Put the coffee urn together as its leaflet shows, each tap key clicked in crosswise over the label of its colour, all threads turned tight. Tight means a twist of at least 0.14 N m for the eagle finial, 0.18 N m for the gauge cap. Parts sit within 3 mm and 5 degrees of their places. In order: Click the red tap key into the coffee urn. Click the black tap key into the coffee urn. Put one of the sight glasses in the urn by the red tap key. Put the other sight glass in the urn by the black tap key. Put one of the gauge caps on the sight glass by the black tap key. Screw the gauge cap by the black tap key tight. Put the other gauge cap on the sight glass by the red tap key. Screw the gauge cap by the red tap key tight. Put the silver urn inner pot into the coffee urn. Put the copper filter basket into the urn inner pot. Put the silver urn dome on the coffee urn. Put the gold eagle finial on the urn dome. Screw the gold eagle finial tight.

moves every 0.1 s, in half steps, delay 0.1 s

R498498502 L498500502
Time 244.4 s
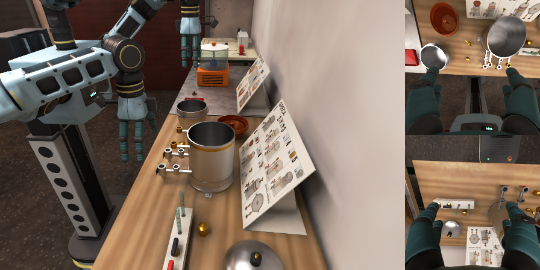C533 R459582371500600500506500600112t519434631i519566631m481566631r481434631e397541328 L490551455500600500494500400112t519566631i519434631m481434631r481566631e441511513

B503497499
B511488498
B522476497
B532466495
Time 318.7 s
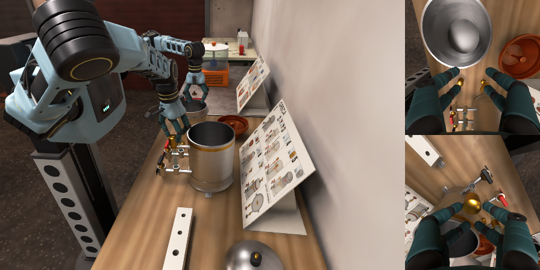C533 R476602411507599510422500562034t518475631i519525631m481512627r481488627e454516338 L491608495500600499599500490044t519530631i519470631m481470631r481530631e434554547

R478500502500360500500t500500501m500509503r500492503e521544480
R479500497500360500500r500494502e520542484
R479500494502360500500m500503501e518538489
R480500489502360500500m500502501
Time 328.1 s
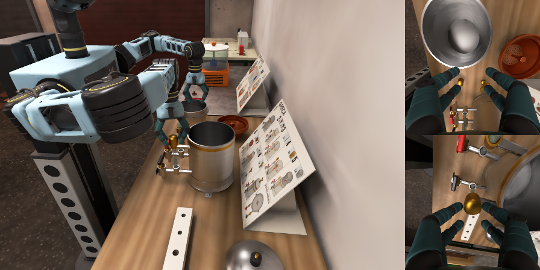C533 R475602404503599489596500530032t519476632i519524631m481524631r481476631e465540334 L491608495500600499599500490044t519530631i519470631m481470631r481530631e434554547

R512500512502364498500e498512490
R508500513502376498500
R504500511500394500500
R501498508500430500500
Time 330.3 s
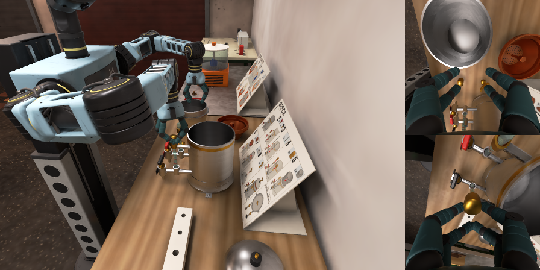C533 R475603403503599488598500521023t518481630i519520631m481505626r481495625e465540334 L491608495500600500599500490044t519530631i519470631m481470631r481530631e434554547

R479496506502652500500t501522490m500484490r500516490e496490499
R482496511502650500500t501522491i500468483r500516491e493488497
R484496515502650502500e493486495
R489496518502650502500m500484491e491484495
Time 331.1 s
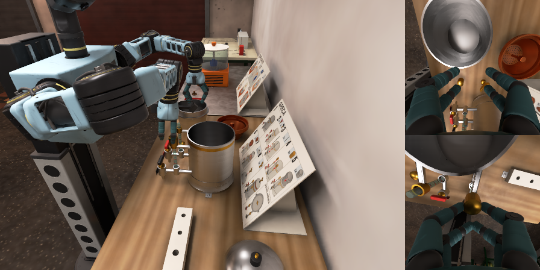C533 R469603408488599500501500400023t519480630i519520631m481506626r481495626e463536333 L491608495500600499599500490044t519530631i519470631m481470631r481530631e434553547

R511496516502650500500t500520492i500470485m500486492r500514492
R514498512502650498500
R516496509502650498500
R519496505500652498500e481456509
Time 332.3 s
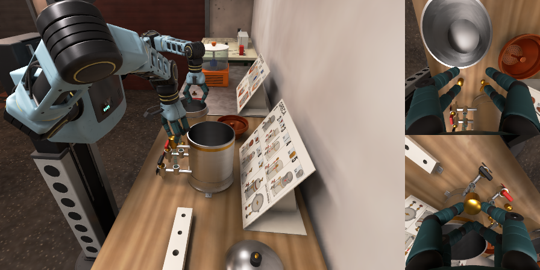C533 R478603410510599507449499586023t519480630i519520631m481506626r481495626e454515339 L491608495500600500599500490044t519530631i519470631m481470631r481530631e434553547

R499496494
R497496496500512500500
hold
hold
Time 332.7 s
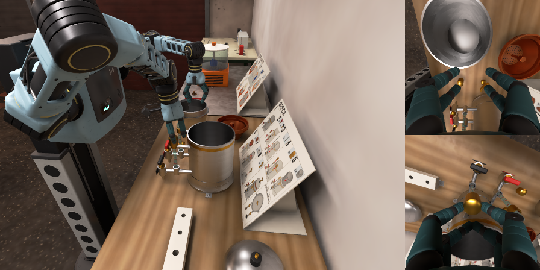C533 R478603409513599503478500598023t519480630i519520631m481506626r481495626e453512342 L491608495500600500599500490044t519530631i519470631m481470631r481530631e434554547

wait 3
R496494499
hold
hold
R496494501500496500500t500510497i500484494m500493497r500507497
R494494501500488500500t500501500i500500499m500501500r500501500
R494494503500466500500t500498500i500502500m500502500r500498500
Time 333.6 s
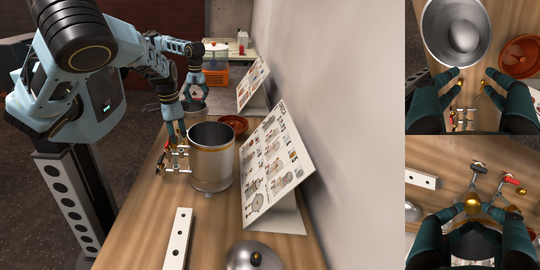C533 R478603409512599503478500598024t519480631i519520631m481506626r481495626e453512342 L491608495500600499599500490044t519530631i519470631m481470631r481530631e434554547

R493496507500440500500t500497500i500504500m500504500r500496500
R490498510500408500500t500497499
R488500512500384500500i500502500
R486500511500368500500i500499500
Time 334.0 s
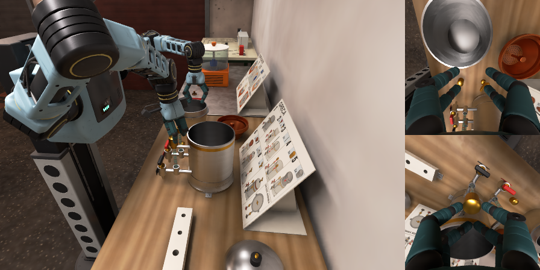C533 R477602410511599506450500587032t519476631i519524631m481509627r481491626e454515339 L491608495500600499599500490044t519530631i519470631m481470631r481530631e434553547

R483500509500362500500i500499500m500502500r500498500e520544476
R481500505500360498500t500501500m500506501r500494501
R478500502500360498500t500501501m500509503r500490503
R477500498500360500500i500501500m500510504r500489504
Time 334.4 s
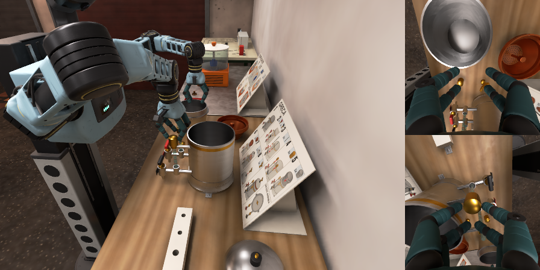C533 R475602412503599512403500526032t519475630i519524631m481512627r481489627e457523335 L491608495500600499599500490044t519530631i519470631m481470631r481530631e434553547

R479500494500360500500m500508503r500491503
R480500489500360500500m500506502r500494502
R482500487500360500500r500496501e516534497
R485500482500360500500e513526502
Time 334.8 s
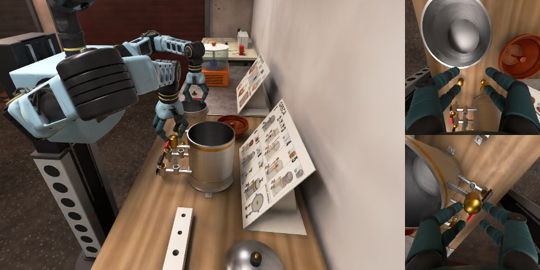C533 R471602412494599510415500447032t519476631i519524631m481522630r481478630e461530333 L491608495500600499599500490044t519530631i519470631m481470631r481530631e434553547

R487500482500360500500
R492498479500360500500m500501500
R496498478500360500500
R501498480500360500500e511518506
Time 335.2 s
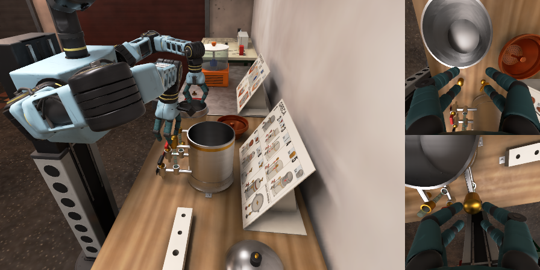C533 R469602409488599502482500402032t519476631i519524631m481524631r481476631e463535333 L491608495500600499599500490044t519530631i519470631m481470631r481530631e434554547

R503500479500360500500t500499500e509514507
R507500481500360500500e507512507
R511500484500360500500e507514503
R514500487500360500500e507516503
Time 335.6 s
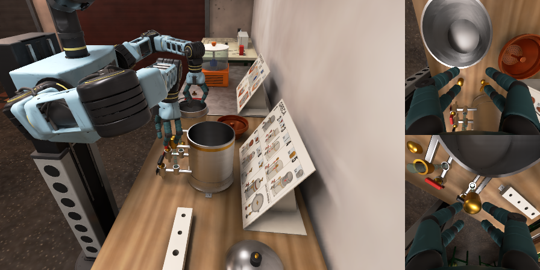C533 R470602405490599493560500420033t519475631i519524631m481524631r481476631e464538334 L491608495500600499599500490044t519530631i519470631m481470631r481530631e434553547

R517500491500360500500e506516501
R517500493500360500500e504514499
R518498497500360500500e502510498
R516498501500360500500e501512496
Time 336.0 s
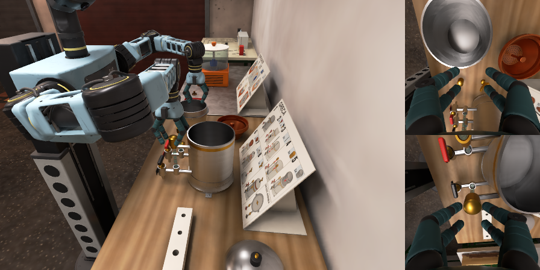C533 R473602404499599488599500489033t519475631i519524631m481524631r481476631e465540334 L491608495500600499599500490044t519530631i519470631m481470631r481530631e434553547

R515498506500360498500e499508494
R514500510500360498500
R510500512500362500500
R508500513500376500500
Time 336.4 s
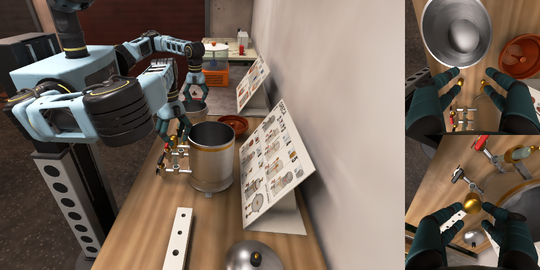C533 R477602405508599491575500566033t519475631i519524631m481524631r481476631e465542333 L491608495500600499599500490044t519530631i519470631m481470631r481530631e434554547

R506498511500394500500
R501498508500430500500
hold
R498500500
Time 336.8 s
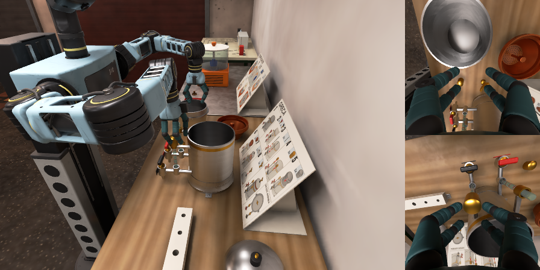C533 R478602407512599497521500598033t519475631i519524631m481524631r481476631e465544332 L491608495500600499599500490044t519530631i519470631m481470631r481530631e434554547

hold
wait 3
R498500498
R498502498
hold
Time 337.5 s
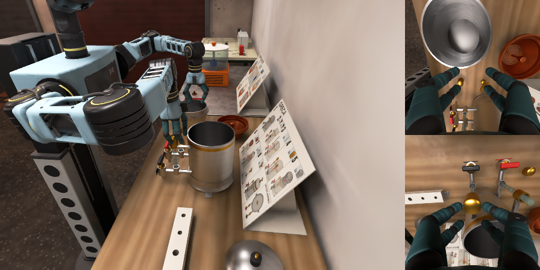C533 R478602407512599498516500599033t519475631i519524631m481524631r481476631e465545332 L491608495500600499599500490044t519530631i519470631m481470631r481530631e434554547

hold
hold
R497500496t500506500i500495500m500494500r500505500
R497498496502502498500t500504499i500496499m500496499r500504499
R497498494502510498500t500513495i500480493m500480493r500520493
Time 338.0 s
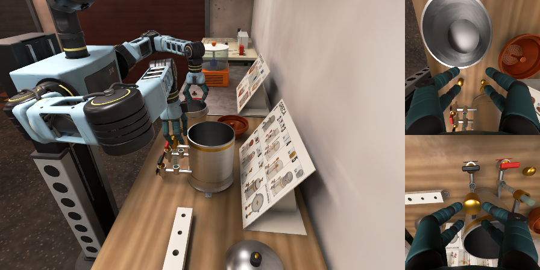C533 R478602407512599498516500599031t519476631i519524631m481523631r481477631e465545332 L491608495500600499599500490044t519530631i519470631m481470631r481530631e434554547

R497498494502520500500t500523489i500465482m500466482r500534482
R497498492500540500500t500530484i500455471m500460473r500540473
R494498489500564500500i500456471m500473480r500527480e501490506
R492496487500598500500t500530485i500455470m500473481r500527481e502484510
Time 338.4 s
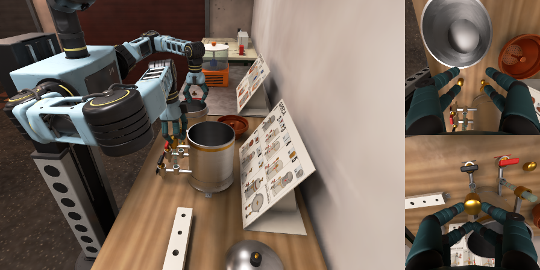C533 R478603406512599497526499596023t519481629i519520630m481505625r481495624e465545332 L491608495500600499599500490044t519530631i519470631m481470631r481530631e434554547

R487496484500626500500e502482510
R483496485500642502500e502486510
R480496487500648502500e501488508
R478496492500650500500e499486506
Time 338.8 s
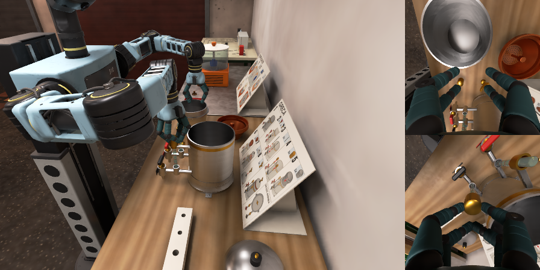C533 R476603404508599491580499561023t519481629i519520630m481505625r481495625e465542333 L491608495500600499599500490044t519530631i519470631m481470631r481530631e434553547

R477498496502652500500
R478498502502652500500
R479496506502652500500
R481496509500652502500e495486497
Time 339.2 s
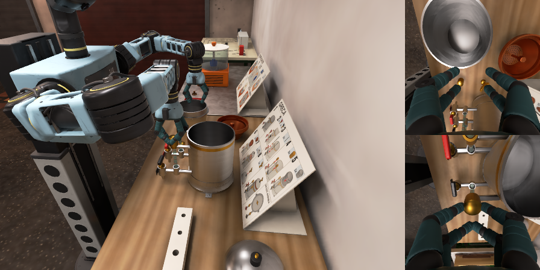C533 R473603403498599488597499477023t519481629i519520630m481505625r481495625e465540334 L491608495500600499599500490044t519530631i519470631m481470631r481530631e434554547

R484496513500652502500e493484495
R487498517502652500500e491482493
R491498518502648500500e490484492
R494496515502632500500e490486492
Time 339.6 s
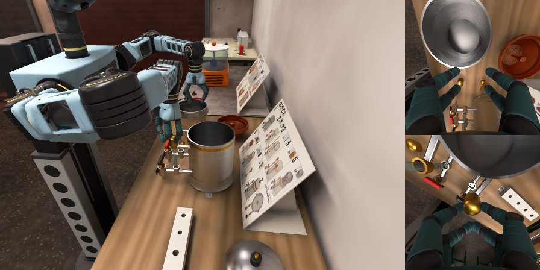C533 R470603406489599495543500410023t519480630i519520630m481505625r481495625e464538334 L491608495500600499599500490044t519530631i519470631m481470631r481530631e434553547

R498496514502614500500e491484493
R500496512500602500500e491484495
R502496512500598500500e491482495
R504498510500596500500e491482497
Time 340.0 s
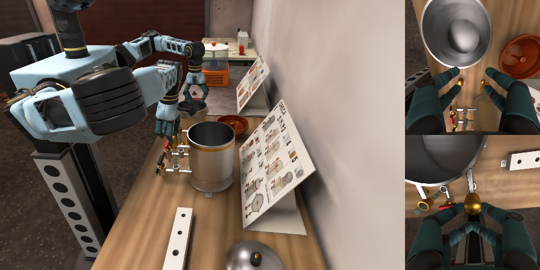C533 R470603409489599503473500404023t518480630i519520630m481505625r481495625e463535333 L491608495500600499599500490044t519530631i519470631m481470631r481530631e434553547

R506498509502596500500
R507496507502596500500
R507496507502592500500
R507496503500574500500
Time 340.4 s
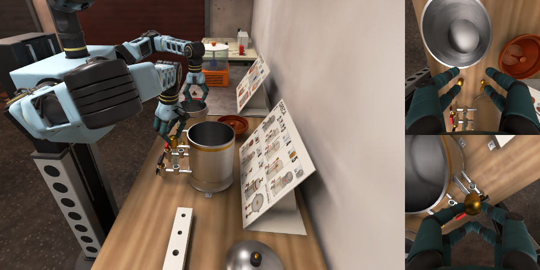C533 R471603411492599509426500433023t518480630i519520630m481505625r481495625e461532332 L491608495500600499599500490044t519530631i519470631m481470631r481530631e434553547

R504496501500554500500
R502496500500540500500
R502496500500534498500
R502496500500534498500
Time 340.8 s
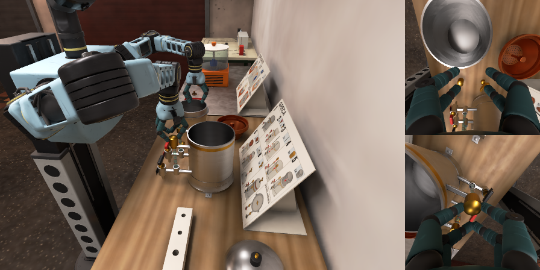C533 R472603412495599512407500464023t518480630i519520630m481505625r481495625e460530332 L491608495500600499599500490044t519530631i519470631m481470631r481530631e434554547

R502496500500534500500
R502496500500534500500
R502496500500532500500e495484505
R502496498500532498500
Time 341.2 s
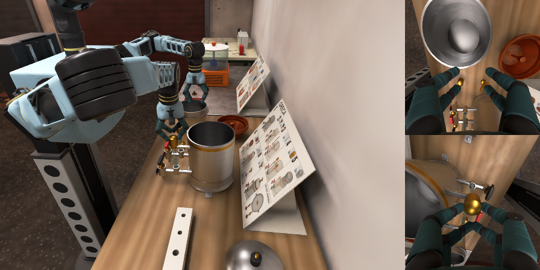C533 R473603412498599513402500482023t518480630i519520630m481505625r481495625e460529332 L491608495500600499599500490044t519530631i519470631m481470631r481530631e434554547

R502496498500532500500
R502496498500534500500
R504496497500536500500
R496500499500494500500
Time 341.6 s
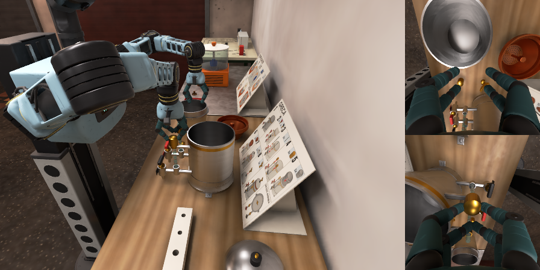C533 R474603412500599513400500500023t518480630i519520630m481505625r481495625e459527333 L491608495500600499599500490044t519530631i519470631m481470631r481530631e434553547

Ri499456469m500473479r500527480
hold
hold
hold
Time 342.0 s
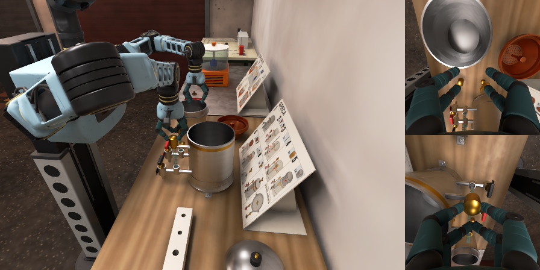C533 R474603412499599513400500498023t519481630i519520630m481505625r481495625e459527333 L491608495500600499599500490044t519530631i519470631m481470631r481530631e434553547

hold
Rt500522491i499466482m500480487r500520487
Rt500507498i500489496m500494497r500506497
Rt500499500i500501500m500501500r500499500
Rt500497500i500503500m500503500r500497500
Rt500496500i500504500m500504500r500496500
hold
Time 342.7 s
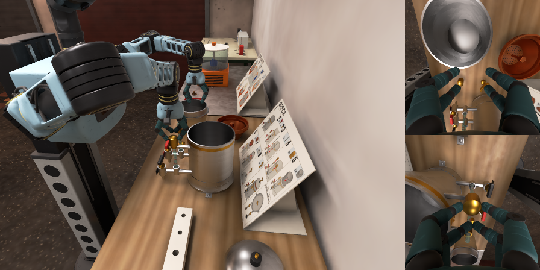C533 R474603412499599513400500498029t519477630i519522630m481508626r481492626e459527333 L491608495500600499599500490044t519530631i519470631m481470631r481530631e434553547

hold
R500498498t500500501m500510503r500490503
Rt500500501m500513504r500487504
Rt500499501i500501501m500513504r500487504
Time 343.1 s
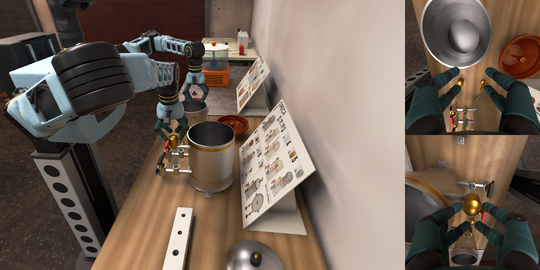C533 R474603412499599513400500498033t519475631i519525630m481514627r481487627e459527333 L491608495500600499599500490044t519530631i519470631m481470631r481530631e434553547

Rm500509503r500491503
hold
Rm500503501r500497501
hold
hold
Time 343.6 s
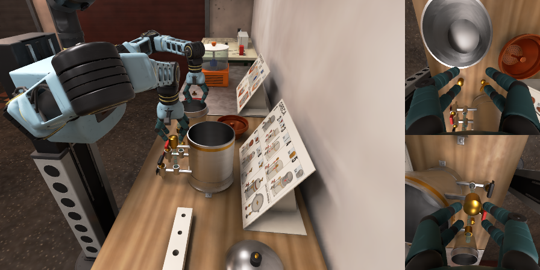C533 R474603412499599513400500498035t519474631i519526631m481525631r481475631e459528333 L491608495500600499599500490044t519530631i519470631m481470631r481530631e434553547

R497478496t500497500i500503500m500504500r500496500 L489512484
R497456496 L482526467
R506442487m500503500 L470546446
R516444473498498498500 L461558430
R534460448 L456570420e550496481
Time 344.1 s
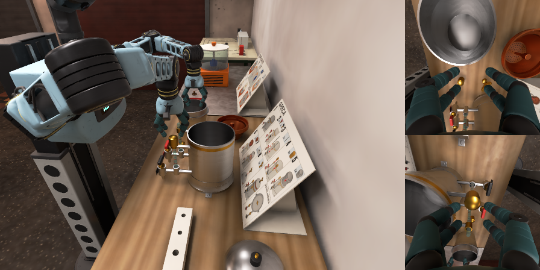C533 R474597412500599513400500498040t519472631i519528631m481528631r481472631e458526332 L489612491500600500599500490044t519530631i519470631m481470631r481530631e436553546

R548480427496498499500 L453576413500500500500e566500472
R562504410 L452578409
R570520401496498501500 L452578409
R573534396494498499500 L453574413
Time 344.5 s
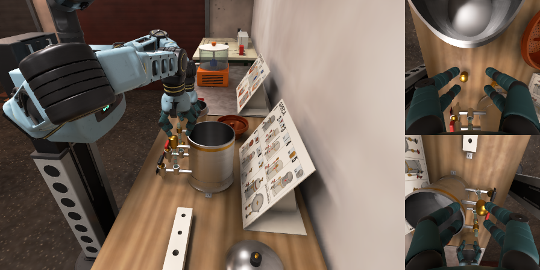C533 R481593401500599511400500497041t519471631i519528631m481529631r481471631e454527324 L482624477500600501599500490044t519530631i519470631m481470631r481530631e447552542

R573540394494498499500 L456566422
R571546396494498499500 L465554437
R569550397494498499500 L474540454e549510457
R570552399493498497500e493530483 L483524472e530502473
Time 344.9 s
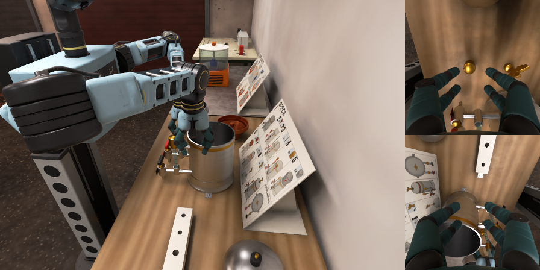C533 R494599384499600509400500495041t519471631i519528631m481529631r481471631e451534317 L475636463500600501599500490044t519530631i519470631m481470631r481530631e461554533

R570554399e498528488
R570554401493498497500
R570556401
R570556401493498497500
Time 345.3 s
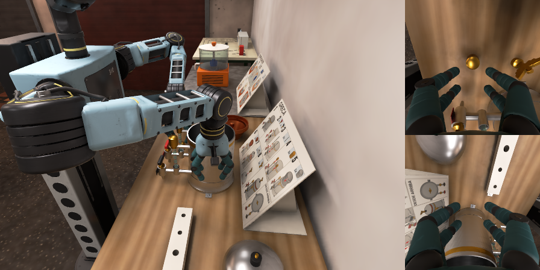C533 R507608367499600507400500494041t519471631i519528631m481529631r481471631e450539314 L473639460500600500599500490044t519530631i519470631m481470631r481530631e464554530

R570556401493500497500
R570556401493498497500
R570554401493498497500
R567552405493498497500
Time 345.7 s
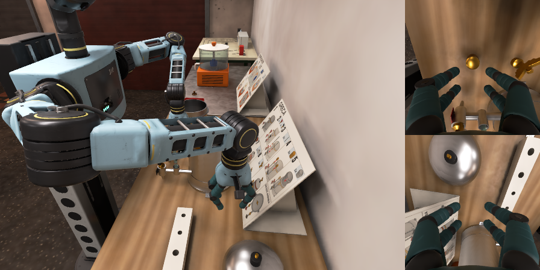C533 R519617350500600504400500493041t519471631i519528631m481529631r481471631e452545314 L473639460500600500599500490044t519530631i519470631m481470631r481530631e464554530

R562546414
R549538431493500497500
R536528449
R520516472
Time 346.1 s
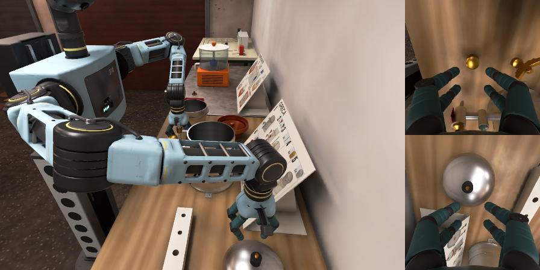C533 R530625335500600502400500493041t519471631i519528631m481529631r481471631e457551318 L473639460500600500599500490044t519530631i519470631m481470631r481530631e464554530

R508508488
hold
hold
hold
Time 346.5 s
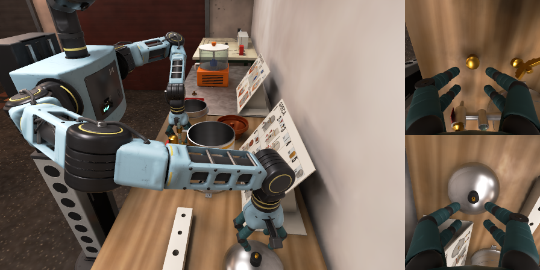C533 R533628331501600500400501493041t519471631i519528631m481529631r481471631e459553320 L473639460500600500599500490044t519530631i519470631m481470631r481530631e464554530

hold
hold
R498498502
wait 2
R498498502 L500512502
L500526502
L499540504500498500500
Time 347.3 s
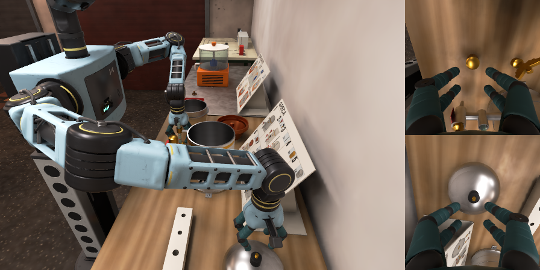C533 R533628332501600500400501493041t519471631i519528631m481529631r481471631e459553320 L473639460500600500599500490044t519530631i519470631m481470631r481530631e464554530

R498498500 L496546503
L496544503
L498536500500500500500e505524495
L498522500
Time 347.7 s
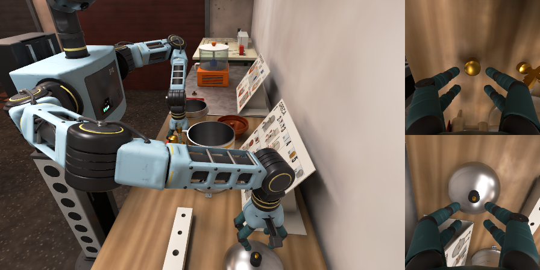C533 R533628332501600500400501493041t519471631i519528631m481529631r481471631e459553320 L473647460500600500600500491044t519530631i519470631m481470631r481530631e466557528

hold
hold
hold
hold
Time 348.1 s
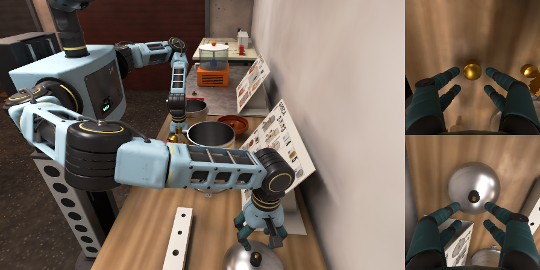C533 R533628332501600500400501493041t519471631i519528631m481529631r481471631e459552320 L473650460500600500600500490044t519530631i519470631m481470631r481530631e466560528

Lt500488500i500512500m500512500r500488500
hold
Lt500488500i500512500m500512500r500488500
Lt500497499i500504499m500504499r500496499
Lt500486494i500522490m500519491r500481491
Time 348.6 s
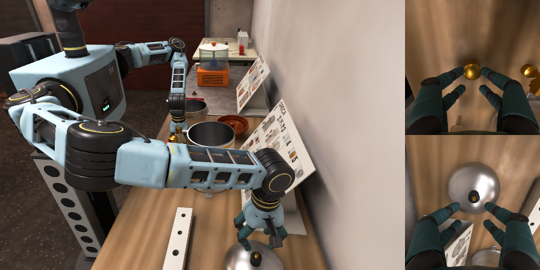C533 R533628332501600500400501493041t519471631i519528631m481529631r481471631e459552320 L473650460500600500600500490027t519521632i519478632m481480631r481520631e466560528

Lt500475486i500538477m500534479r500466479
Lt500470483i500545469m500537473r500463473
Li500544470m500526481r500474481
Lt500469484i500546469m500527481r500473481
